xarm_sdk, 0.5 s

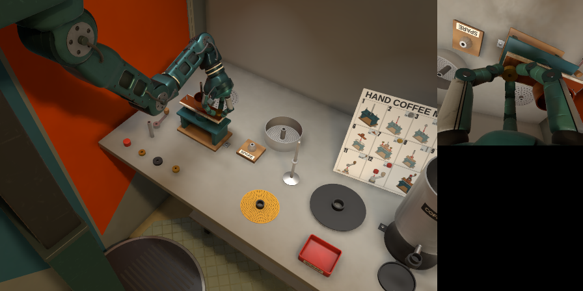R 515 16 908, 0 0 -100, 5 100 0, 22, tips 0 -20 152, 17 10 152, -16 9 152. Base. Camera -157 -611 1774, 48 45 -75, 67 -74 -2
arm.set_servo_cartesian([515.3, 16.4, 908.1, 179.7, 0.1, 177.0])
arm.set_gripper_position(129)
arm.move_thumb(0.0, -20.3, 151.7)
arm.move_index(17.2, 9.9, 152.1)
arm.move_middle(-15.9, 9.2, 152.3)
base.move(0.0, 0.0, 0.0)

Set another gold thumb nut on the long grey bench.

arm.set_servo_cartesian([514.8, 16.1, 910.7, 180.0, 0.2, 192.1])
arm.set_gripper_position(43)
arm.move_thumb(0.0, -13.0, 148.7)
arm.move_index(8.8, 5.3, 147.8)
arm.move_middle(-6.9, 3.8, 147.4)
base.move(-0.1, 0.0, 0.0)
